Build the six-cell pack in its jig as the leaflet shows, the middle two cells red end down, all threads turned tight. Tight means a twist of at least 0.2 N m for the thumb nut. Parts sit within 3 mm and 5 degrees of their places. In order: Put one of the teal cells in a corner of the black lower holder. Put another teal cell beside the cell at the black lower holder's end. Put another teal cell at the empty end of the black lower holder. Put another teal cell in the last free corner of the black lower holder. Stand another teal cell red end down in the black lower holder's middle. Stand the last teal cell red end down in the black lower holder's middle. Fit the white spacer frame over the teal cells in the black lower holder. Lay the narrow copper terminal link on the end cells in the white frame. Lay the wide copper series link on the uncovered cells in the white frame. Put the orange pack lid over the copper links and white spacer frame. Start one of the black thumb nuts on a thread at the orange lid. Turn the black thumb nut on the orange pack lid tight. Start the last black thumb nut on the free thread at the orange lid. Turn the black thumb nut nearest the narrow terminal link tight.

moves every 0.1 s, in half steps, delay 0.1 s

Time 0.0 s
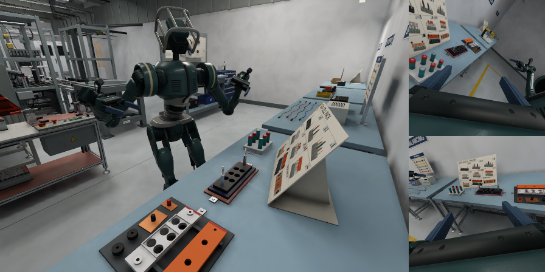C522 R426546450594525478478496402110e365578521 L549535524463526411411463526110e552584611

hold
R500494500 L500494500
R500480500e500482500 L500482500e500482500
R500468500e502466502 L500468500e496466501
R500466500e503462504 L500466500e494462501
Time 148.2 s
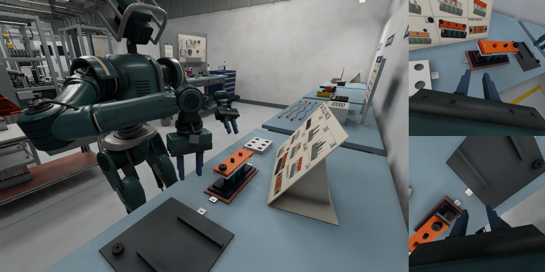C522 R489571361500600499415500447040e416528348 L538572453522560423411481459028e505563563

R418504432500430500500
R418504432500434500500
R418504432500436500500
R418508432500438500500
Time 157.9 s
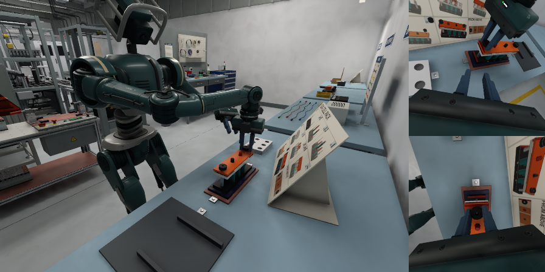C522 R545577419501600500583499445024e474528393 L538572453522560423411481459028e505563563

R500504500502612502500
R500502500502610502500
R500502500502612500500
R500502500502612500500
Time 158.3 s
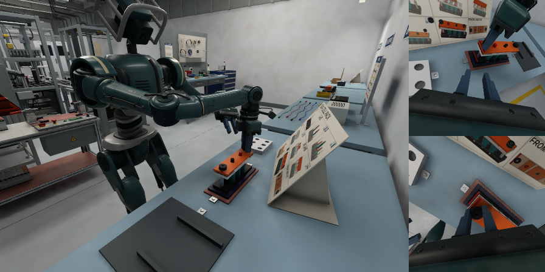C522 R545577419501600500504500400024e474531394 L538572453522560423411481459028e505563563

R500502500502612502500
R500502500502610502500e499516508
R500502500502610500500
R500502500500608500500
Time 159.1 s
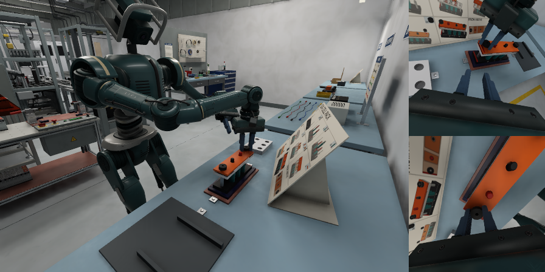C522 R545577419501600500400501506024e474535396 L538572453522560423411481459028e505563563

R500502500500604502500
R500502500502574500500e500516510
R500502500500540500510
R500502500500518500508
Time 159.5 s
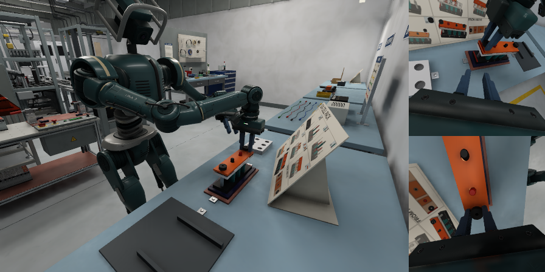C522 R545577419501600500424501565025e474538398 L538572453522560423411481459028e505563563

hold
hold
R500500500502492500500
R500500500500454500500
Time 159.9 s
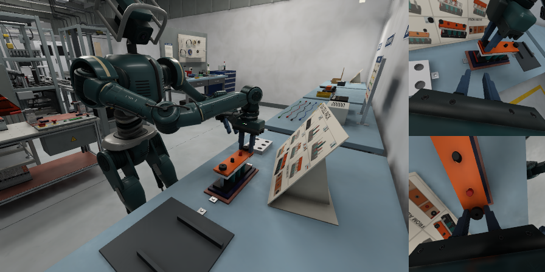C522 R545578419501600500427501568032e474538398 L538572453522560423411481459028e505563563

R500500500500412500500
R500498500500394500500
R500500500500390500500
R500500500500388500500
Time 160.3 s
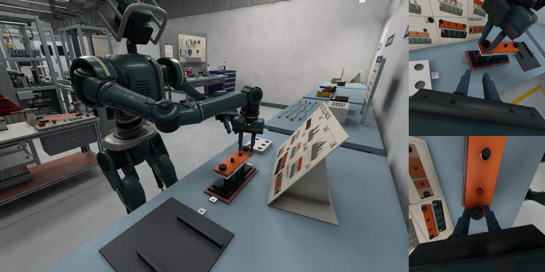C522 R545577419501600500402501521032e474536397 L538572453522560423411481459028e505563563

R502500500500390498500
R500500500500392498500
R500500500500392500500
R500498500500390500500
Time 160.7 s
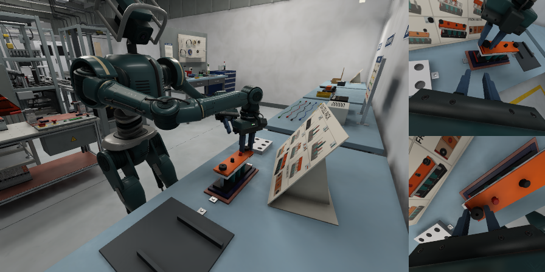C522 R545578419501600500426501433032e474532395 L538572453522560423411481459028e505563563

R500500500500390498500
R500500500500390498500
R500500500500390500500e500498500
R500500500500390500500
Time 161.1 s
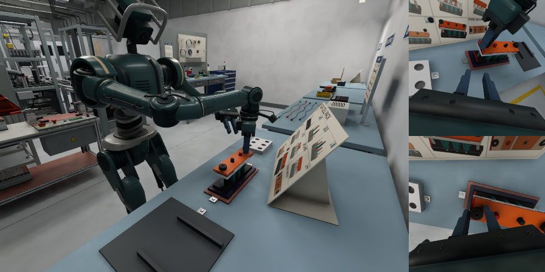C522 R545577419501600500500500400032e474531394 L538572453522560423411481459028e505563563

R500500500500390500500
R500500500500390498500
R500502500500392498500
R500500500500392500500
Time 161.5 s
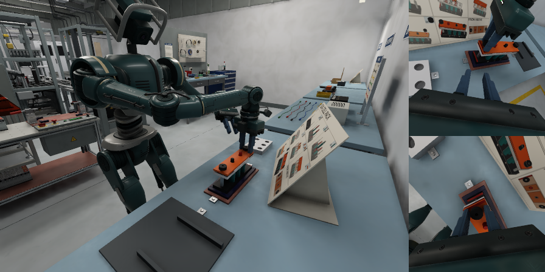C522 R545578419501600500574499433032e474529393 L538572453522560423411481459028e505563563

R500498498500392500500
R500500500500390500500
R500500500500390500500
R500500500500390500500
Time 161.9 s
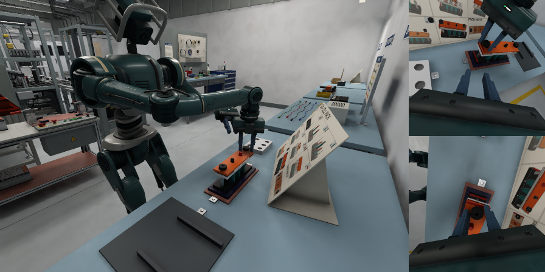C522 R545578419500600500600500509032e474527393 L538572453522560423411481459028e505563563

R500500500500390498500
R500500500500388498500
R500500500500390500500
R500500500500392500500e502498502
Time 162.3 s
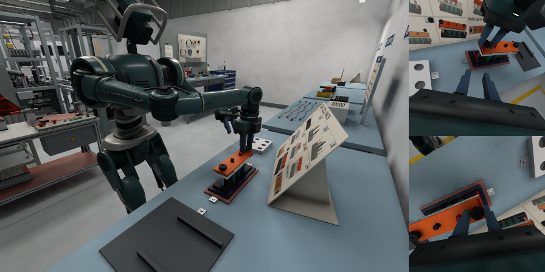C522 R545578419501600500559499581032e474525392 L538572453522560423411481459028e505563563

R500500500500398500500
R500500500500428500500
R500500500500464500500
R500500500500486500500
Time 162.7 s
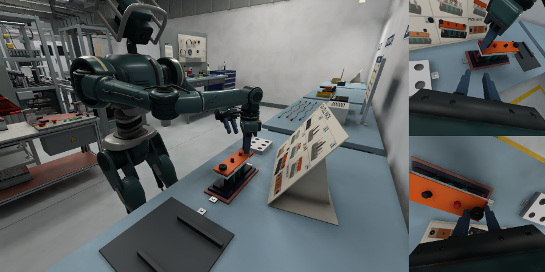C522 R545577419501600500500500600032e474525392 L538572453522560423411481459028e505563563

hold
hold
R500500500500500500482
hold
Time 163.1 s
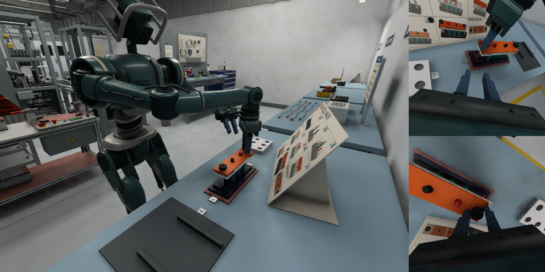C522 R545578419501600500496500600029e474525392 L538572453522560423411481459028e505563563

hold
hold
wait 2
R500500500500546500500
R500500500500594500500
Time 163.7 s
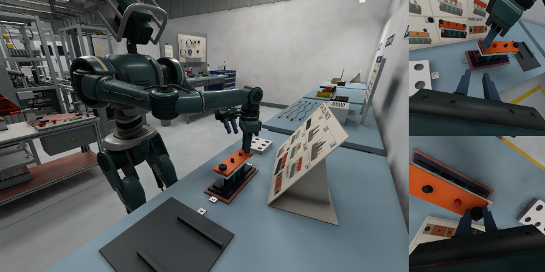C522 R545577419501600501501499600024e474525392 L538572453522560423411481459028e505563563

R500500500500610502500
R500500500500610502500e501512506
R500500500500608500500
R500500500500608500500
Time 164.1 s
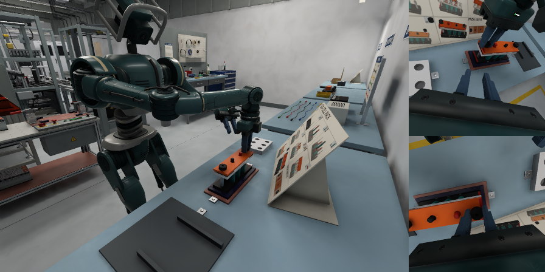C522 R545578419501600500574499567024e474527393 L538572453522560423411481459028e505563563

R500500500500610502500
R500500500500610500500
R500500500500610500500
R500500500500610502500
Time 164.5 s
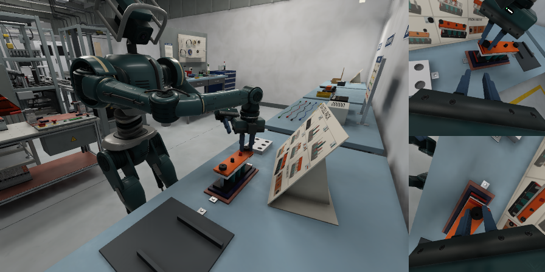C522 R545578419501600500600499491024e474528393 L538572453522560423411481459028e505563563

R500500500500610500500
R500500500500610500500
R500500500502610500500e501514504
R500500500500610500500
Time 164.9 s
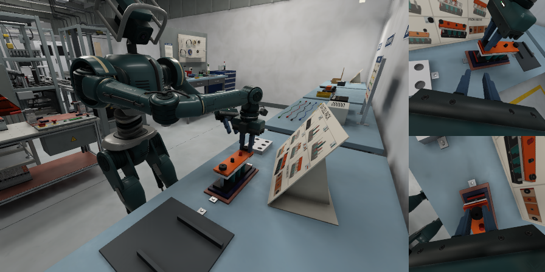C522 R545578419501600500560500420024e474530394 L538572453522560423411481459028e505563563

R500500500500608502500
R500500500502610502500
R500500500500610500500
R500500500500610500500
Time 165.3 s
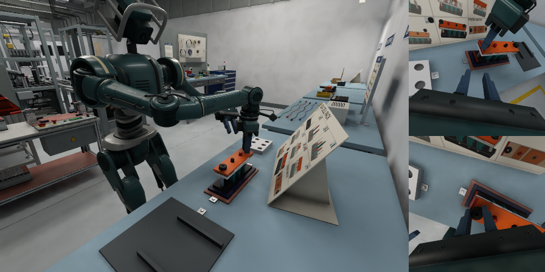C522 R545578419500600500481500402024e474531394 L538572453522560423411481459028e505563563

R500500500500610500500
R500500500500610500500e499514506
R500500500502610500500
R500500500500610500500
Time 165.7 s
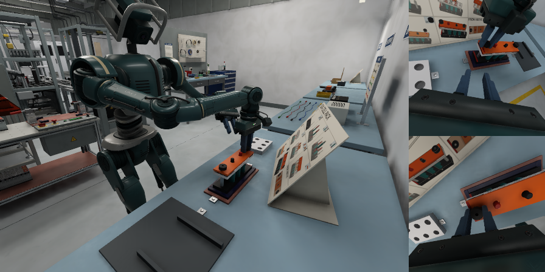C522 R545578419501600500415501448024e474534396 L538572453522560423411481459028e505563563

R500500500500610500500
R500500500502610500500
R500500500502610500500
R500498500500604502500
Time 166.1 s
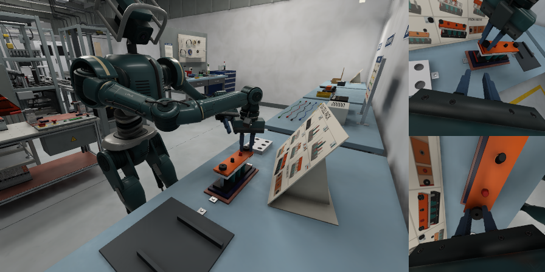C522 R545578419501600500404501529024e474536397 L538572453522560423411481459028e505563563

R500498500500572502500e500510512
R500498500500540500510
R500498500502516500508
hold
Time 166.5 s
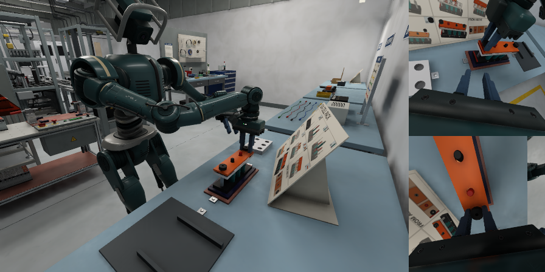C522 R545578419501600500428501569032e474538398 L538572453522560423411481459028e505563563

hold
R500502500500492500500
R498502500500454500500
R500500500498414500500
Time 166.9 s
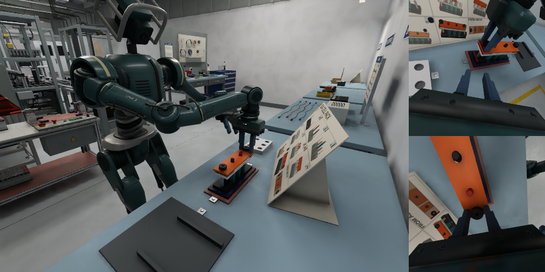C522 R545578419501600500426500568032e474538398 L538572453522560423411481459028e505563563

R500500500498394500500
R500500500500390500500
R500500500500390500500
R500498500500390500500
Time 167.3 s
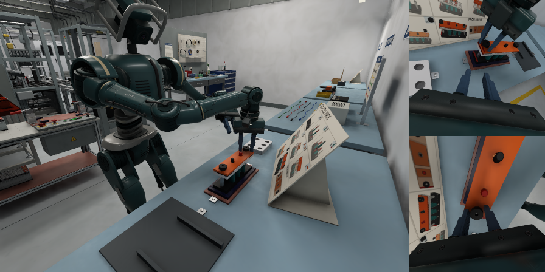C522 R545578419500600500400500491032e474534396 L538572453522560423411481459028e505563563

R500500500500390500500
R500500500500390498500
R500500500500392498500
R500500500500390500500e500496498
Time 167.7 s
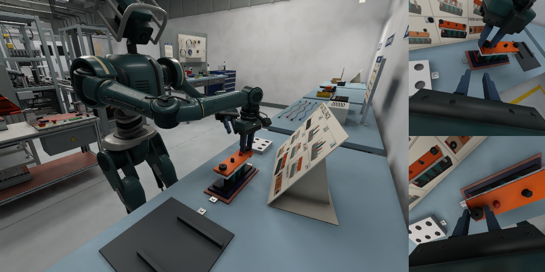C522 R545578419501600500440500420032e474532394 L538572453522560423411481459028e505563563

R500500500500390500500
R500500502500392500500
R500500500500390500500
R500500500500392500500
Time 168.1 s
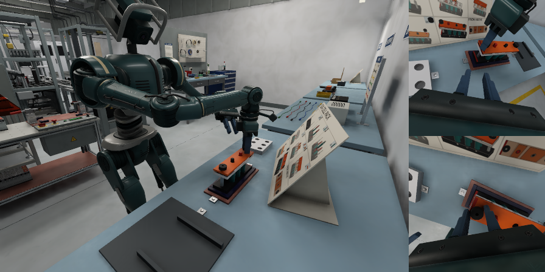C522 R545578419501600500519500402032e474530394 L538572453522560423411481459028e505563563

R500500500500390500500
R500500500500390500500
R500500498500392500500
R500500500502392500500
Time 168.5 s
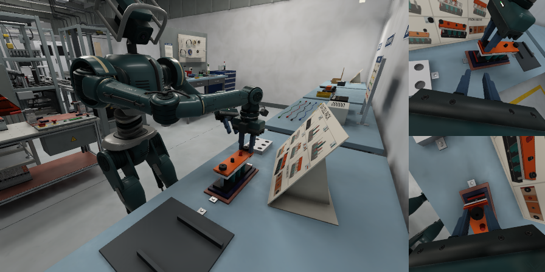C522 R545578419500600500586500448032e474528393 L538572453522560423411481459028e505563563

R500500500502390500500
R500500500500390498500
R500500500500390498500e500500498
R500498500500390500500
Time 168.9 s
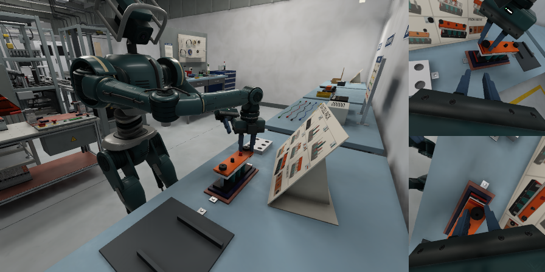C522 R545578419501600500596499529032e474527392 L538572453522560423411481459028e505563563

R500500500500390500500
R500500500500392500500
R500500500500390500500
R500500500500398498500
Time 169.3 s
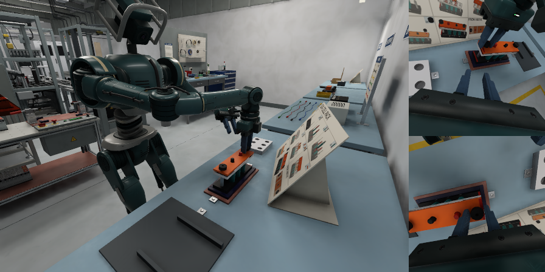C522 R545578419500600500552499585032e474526392 L538572453522560423411481459028e505563563

R500500500500428498500
R500500500500462500500
R500500500
hold
